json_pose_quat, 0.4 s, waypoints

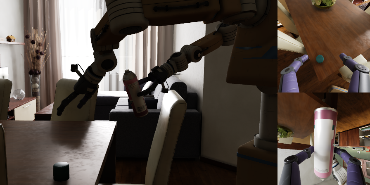R 451 226 1068, 23 84 -49, -97 22 -8, 49, tips 0 -32 145, 0 33 146. L 523 473 1024, 64 15 -76, 29 -95 6, 88, tips 0 53 146, 0 -52 146. Camera -361 1024 1224, 70 -70 -14, -71 -71 1
{"right": {"position": [0.451, 0.226, 1.068], "rotation": [0.416, -0.552, 0.662, 0.290], "gripper": 0.049, "thumb": [0.000, -0.032, 0.145], "index": [0.000, 0.033, 0.146]}, "left": {"position": [0.523, 0.473, 1.024], "rotation": [0.023, -0.925, -0.150, -0.349], "gripper": 0.088, "thumb": [0.000, 0.053, 0.146], "index": [0.000, -0.052, 0.146]}}

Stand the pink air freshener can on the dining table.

{"right": {"position": [0.451, 0.226, 1.069], "gripper": 0.034, "thumb": [0.000, 0.002, 0.131], "index": [0.000, -0.016, 0.122]}, "left": {"position": [0.482, 0.409, 1.150], "rotation": [-0.069, -0.930, -0.108, -0.343]}}
